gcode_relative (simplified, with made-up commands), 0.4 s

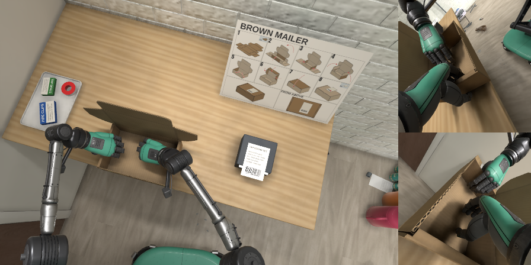R 622 110 869, 25 0 -97, 11 99 3, 44, tips 16 17 124, 21 76 125, 4 77 125, -13 77 122, -27 79 110. L 615 267 874, 7 4 -100, 9 99 5, 25, tips 15 -26 124, 21 -66 125, 4 -66 125, -12 -66 122, -27 -69 109. Base. Camera 455 -64 1874, 25 2 -97, 9 -100 0

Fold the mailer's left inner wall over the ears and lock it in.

T1 G91 G1 X0.0 Y0.0 Z0.0 A0.0 B0.0 C0.0 S40.9
T2 G91 G1 X0.1 Y2.5 Z-0.5 A1.3 B-0.1 C0.0 S11.4
T2 M100 (thumb) 0.1 -4.6 0.1
T2 M100 (index) 0.0 6.3 0.1
T2 M100 (middle) 0.1 6.4 0.1
T2 M100 (ring) 0.0 7.5 0.1
T2 M100 (little) 0.0 6.4 0.0
